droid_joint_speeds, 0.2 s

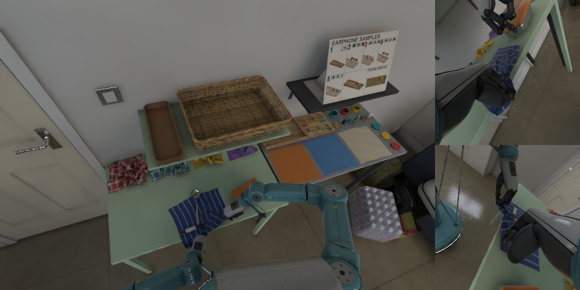R joints 77 45 -95 106 -90 45 151, 406 -109 69, -9 -4 -100, 10 99 -5, 0, tips 21 44 80, 17 47 124, 7 44 75. L joints 41 37 -85 128 0 -75 64, 337 63 21, 4 0 -100, -89 45 -4, 0, tips 14 -43 123, 20 -56 125, 3 -52 124. Torso joints 279. Base. Camera 156 110 1095, 53 -23 -81, -32 -95 6

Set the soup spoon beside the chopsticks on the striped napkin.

[0.00, 0.00, 0.00, 0.00, 0.00, 0.00, 0.00, 1.00, 0.000, 0.000, 0.000, 0.000, 0.000, 0.000, 0.000, 0.000, 0.000, -0.19, -0.07, 0.08, -0.04, -0.20, -0.18, 0.30, 1.00, 0.000, 0.000, 0.000, 0.000, 0.000, 0.000, 0.000, 0.000, 0.000, 0.000, 0.000, 0.000, 0.00]
